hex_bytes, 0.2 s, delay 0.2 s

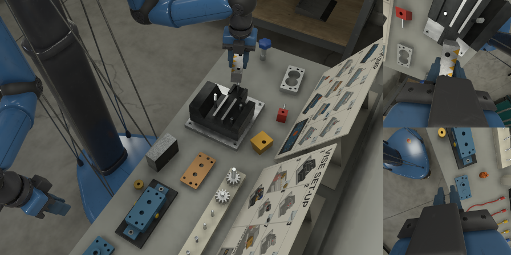R -368 809 342, 33 94 13, 74 -17 -65, 16. L 99 806 806, 0 100 1, -99 0 17, 33. Base. Camera 973, -5 82 57, 100 6 0

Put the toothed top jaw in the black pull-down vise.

800800800800800800D30A1478285F7FC7FB9A0FFF800800800
